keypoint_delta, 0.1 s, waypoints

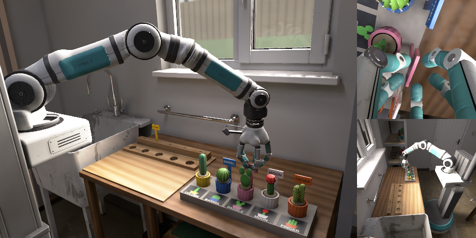R 240 468 881, -2 100 6, 94 0 34, 36, tips 0 -26 146, 25 -8 147, 15 21 147, -15 21 146, -25 -8 146. Base. Camera 1383, -2 31 95, 100 7 0

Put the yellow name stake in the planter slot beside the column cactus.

R480480520493500497507500503t500497500i503499500m502503500r497503500l497499500 B500499500
